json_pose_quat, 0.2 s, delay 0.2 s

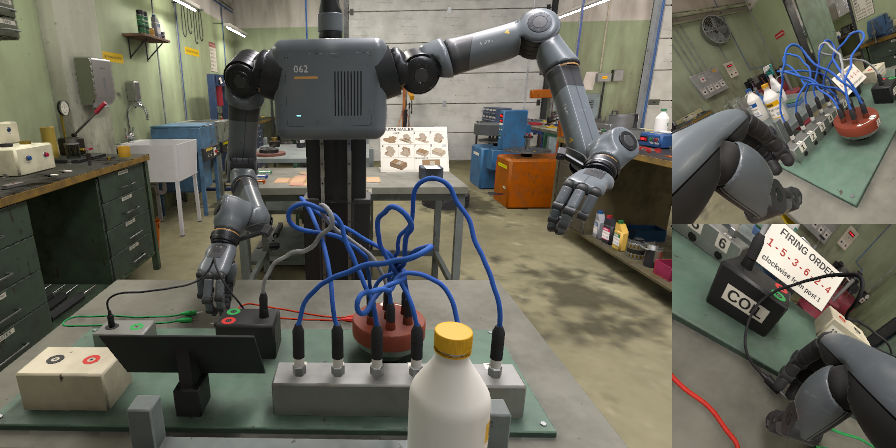R 419 -213 33, 13 0 -99, 99 -12 12, 22, tips 16 27 124, 25 66 124, 6 66 125, -13 41 67. L 419 470 222, 17 -39 -91, -82 45 -35, 24, tips 16 -27 124, 25 -67 125, 6 -67 125, -13 -41 66. Base. Camera 1281 106 473, -96 -8 -28, -8 100 -1
{"right": {"position": [0.419, -0.213, 0.033], "rotation": [0.042, 0.746, 0.663, 0.046], "gripper": 0.022, "thumb": [0.016, 0.027, 0.124], "index": [0.025, 0.066, 0.124], "middle": [0.006, 0.066, 0.125], "ring": [-0.013, 0.041, 0.067]}, "left": {"position": [0.419, 0.470, 0.222], "rotation": [0.023, 0.479, -0.850, 0.217], "gripper": 0.024, "thumb": [0.016, -0.027, 0.124], "index": [0.025, -0.067, 0.125], "middle": [0.006, -0.067, 0.125], "ring": [-0.013, -0.041, 0.066]}, "base": [0.000, 0.000, 0.000]}

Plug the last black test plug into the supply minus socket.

{"right": {"position": [0.440, -0.211, 0.031], "rotation": [0.034, 0.774, 0.631, 0.028], "index": [0.026, 0.065, 0.124]}, "left": {"position": [0.420, 0.470, 0.222], "middle": [0.006, -0.066, 0.125], "ring": [-0.013, -0.041, 0.065]}}
